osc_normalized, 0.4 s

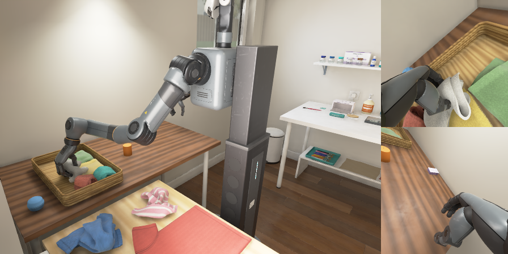R 513 -184 887, -6 -3 -100, 90 42 -7, 50, tips 17 14 124, 27 80 125, 6 80 125, -16 80 121. L 488 552 784, 0 -28 -96, -4 -96 28, 20, tips 13 -29 123, 25 -64 124, 6 -66 125, -14 -61 122. Base. Camera -560 910 1378, 61 -70 -36, -75 -66 2

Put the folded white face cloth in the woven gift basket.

[0.000, 0.000, 0.000, 0.000, 0.000, 0.000, -0.04, 0.000, 0.000, 0.000, 0.000, 0.000, 0.000, 0.000, 0.000, 0.000, 0.000, 0.000, 0.000, 0.001, 0.001, -0.027, 0.000, 0.000, 0.000, 0.89, 0.000, 0.000, 0.000, 0.000, 0.000, 0.000, 0.000, 0.000, 0.000, 0.000, 0.000, 0.000, 0.000, 0.000, 0.000]
